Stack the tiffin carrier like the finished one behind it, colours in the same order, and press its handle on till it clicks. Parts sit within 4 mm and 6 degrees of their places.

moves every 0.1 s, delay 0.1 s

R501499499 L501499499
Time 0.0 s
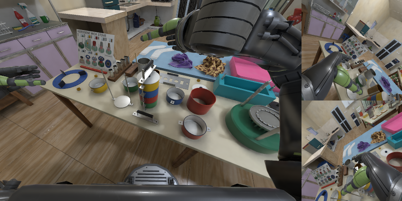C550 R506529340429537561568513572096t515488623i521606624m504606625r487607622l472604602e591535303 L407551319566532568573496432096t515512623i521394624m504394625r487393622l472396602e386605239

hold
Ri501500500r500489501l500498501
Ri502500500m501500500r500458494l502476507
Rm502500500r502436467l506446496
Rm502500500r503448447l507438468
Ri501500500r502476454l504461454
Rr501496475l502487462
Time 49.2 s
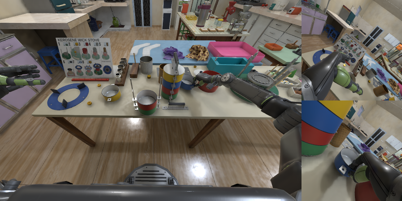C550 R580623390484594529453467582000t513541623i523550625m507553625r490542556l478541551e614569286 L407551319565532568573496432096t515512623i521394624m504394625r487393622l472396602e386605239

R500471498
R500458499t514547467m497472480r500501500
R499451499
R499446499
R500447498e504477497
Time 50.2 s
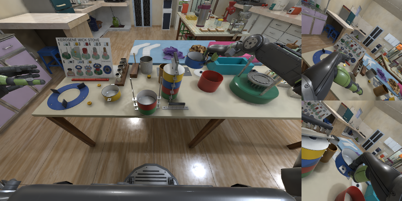C550 R580577390484594529454467582000t514541624i523550625m506553625r490543556l478541551e617550284 L407551319565532568573496432096t515512623i521394624m504394625r487393622l472396602e385605239

R499447499e493477504
R500448498e492476505
R500450498e490478506
R500460498
R499471499
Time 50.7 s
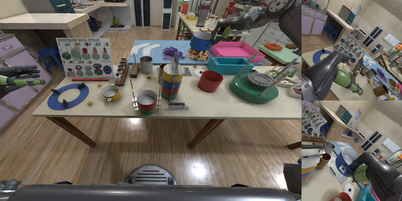C550 R580550390484594529454467582000t514541624i523550625m506552625r490543556l478541551e613538287 L407551319565532568573496432096t515512623i521394624m504394625r487393622l472396602e386605239

R500484499
hold
hold
hold
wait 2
B499504500
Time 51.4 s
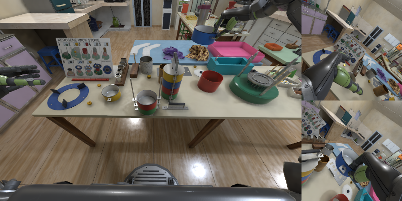C550 R580545390484594529454467582000t514541624i523550625m506552625r490543556l478541551e611535289 L407551319565532568573496432096t515512623i521394624m504394625r487393622l472396602e386605239

B498510500
B497518500
B496525500
B495532500
Rt515547467m497472479 B494538501
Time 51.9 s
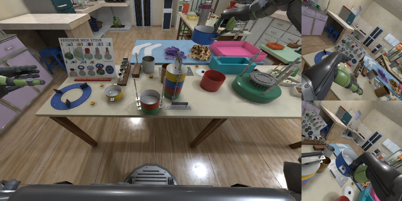C550 R579545390484594529454467582000t514541624i523550625m506552625r490543556l478541551e610535288 L406550318565532568573496432096t515512623i521394624m504394625r487393622l472396602e385605239

B493544501
B492549500
B491555500
B490559500
B490562501
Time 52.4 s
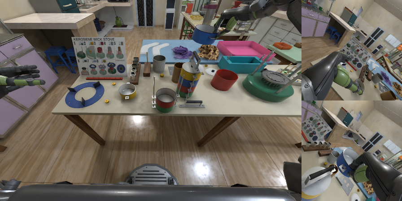C550 R579545390484594529454467582000t515540624i523551626m506552625r490543556l478541551e610535288 L407551318565532568573496432096t515512623i521394624m504394625r487393622l472396602e385605239

B489565501
B489567500
B489568500
B489568500
B489568501
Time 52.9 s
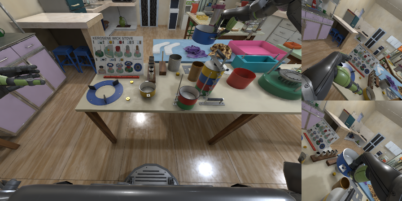C550 R580545390484594529454467582000t515540624i523551626m506552625r490543556l478541551e611535289 L407551319565532568573496432096t515512623i521394624m504394625r487393622l472396602e386605239

B489566501
B489564501
B490562500
B491559500
B491554500
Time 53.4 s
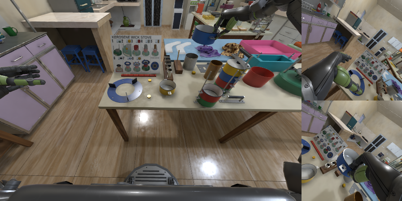C550 R580545390484594529454467582000t515540624i523551626m506552625r490543556l478541551e611535289 L407551319566532568573496432096t515512623i521394624m504394625r487393622l472396602e386605239

B491549501
B493544500
B494538500
B495531500
B496525501
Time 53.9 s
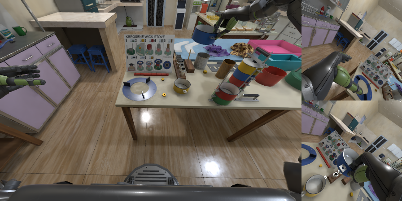C550 R580544390484594529454467582000t515540624i523551626m506552625r490543556l478541551e611535289 L407551319566532568573495432096t515512623i521394624m504394625r487393622l472396602e386605240

B497518500
B498510500
hold
hold
hold
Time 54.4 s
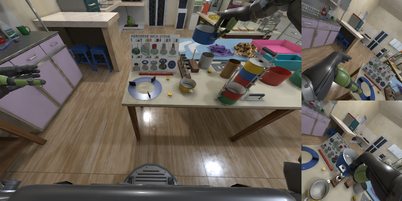C550 R580544390484594529454467582000t515540624i523551626m506552625r490543556l478541551e612535289 L407551319566532568573495432096t515512623i521394624m504394625r487393622l472396602e386605239

hold
hold
hold
hold
hold
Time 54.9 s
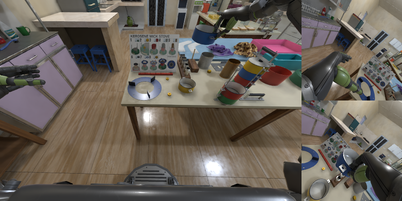C550 R579545390484594529454467582000t515540624i523551626m506552625r490543556l478541551e611535289 L407551319565532568573496432096t515512623i521394624m504394625r487393622l472396602e386605239

R504500495500505500500
R508501492500510500500
R513501489501515500500
R515503488501518500500
R515503487500519500500
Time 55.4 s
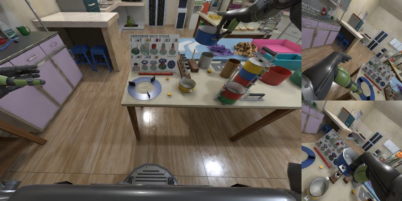C550 R583546387489595531465467588000t515540624i523551626m506551625r490543556l478541551e615535284 L407551318566532568573496432096t515512623i521394624m504394625r487393622l472396602e386605239

R515504487500519500500
R515503488500519500500
R515503488500519501500
R515503488500519500500
R515504487500520500500e504496492
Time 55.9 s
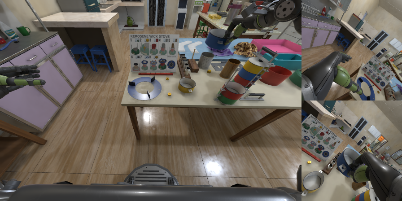C550 R592548381500594533498467594000t515540624i523551626m506551625r490543556l478541551e621534276 L407551319566532568573496432096t515512623i521394624m504394625r487393622l472396602e386605239

R515504488500520500500e502495494
R515504488500519500500
R515504488499519500500t513547468
R515503488499519500500
R515503489500519500500
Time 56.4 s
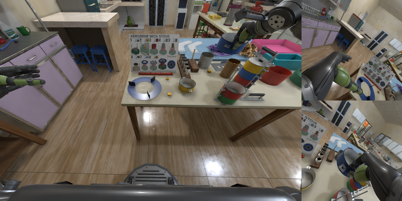C550 R601551375512595530532468589000t515540624i523551626m506551625r490543556l478541551e622533273 L407551319565532568573496432096t515512623i521394624m504394625r487393622l472396602e385605239

R515504489500519500500
R515504488500519500500
R515504488499519500500
R515504489499519500500
R515504489500519500500e495495506
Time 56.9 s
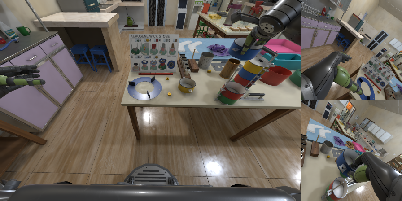C550 R609554369521595523562468572000t515540624i523551626m506551625r490543556l478541551e621533274 L407551319565532568573496432096t515512623i521394624m504394625r487393622l472396602e385605239

R515504489500519499500e495495506
R515504489499519499500e494495507
R515505489499519500500e494498508
R515506490500518500500
R511513492500513500500
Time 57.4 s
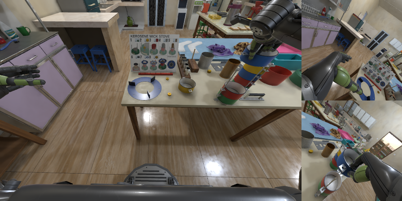C550 R618557363528595514583469546000t515540624i523551626m506551625r490543556l478541551e619531277 L407551319565532568573496432096t515512623i521394624m504394625r487393622l472396602e386605239

R505517496500507500500
R502513498
R500504499500501499500
hold
hold
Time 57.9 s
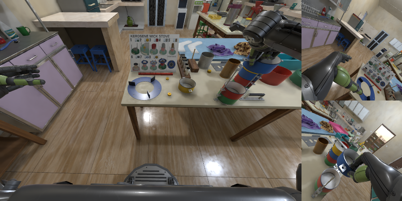C550 R621563360530595510588469534000t515540624i523551626m506551625r490543556l478541551e618533279 L407550319565532568573496432096t515512623i521394624m504394625r487393622l472396602e385605239

hold
R500495499499498500500
R500491499499496501500
R500492499500495501500
R500496499499494501500
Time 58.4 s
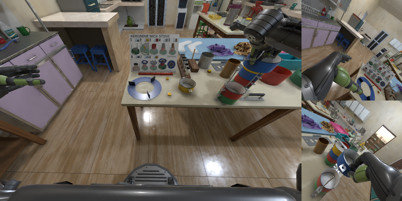C550 R621562360529595509588469537000t515540624i523551626m506551625r490543556l478541551e619533278 L407551319565532568573496432096t515512623i521394624m504394625r487393622l472396602e385605239

R500498499499494501500
R500498500499494502500
R500498500499494502500
R500499499499494501500
R499502499499495500500
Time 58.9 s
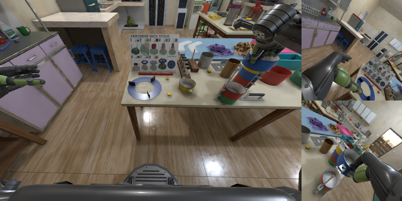C550 R621561361525596510584473547000t515540624i523551626m506551625r490543556l478541551e621534275 L407551319565532568573496432096t515512623i521394624m504394625r487393622l472396602e385605239

R499505500499497500500
hold
R500501499500499500500
hold
hold
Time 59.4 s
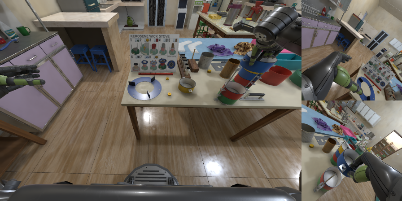C550 R621563361524597510581474552000t515540624i523551626m506551625r490543556l478541551e622535274 L407551319565532568573496432096t515512623i521394624m504394625r487393622l472396602e385605239

hold
R500505499501500501500
R500511499
R500516499500500501500e502503498 L500499499
R500517499
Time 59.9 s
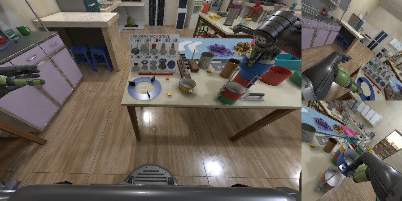C550 R621566361523597511581475552000t515540624i523551626m506551625r490543556l478541551e622536274 L407551319565532568573496432096t515512623i521394624m504394625r487393622l472396602e385605239

R499515500
R500514499
R500510499
R500507499
R500505499
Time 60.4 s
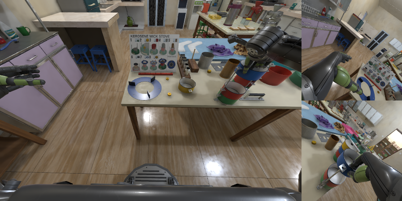C550 R621574361522597510582476552000t515540624i523551626m506551625r490543556l478541551e623538273 L407551319565532568573496432096t515512623i521394624m504394625r487393622l472396602e385605239

R500505499
R499505499
R499504499
R500502499
hold
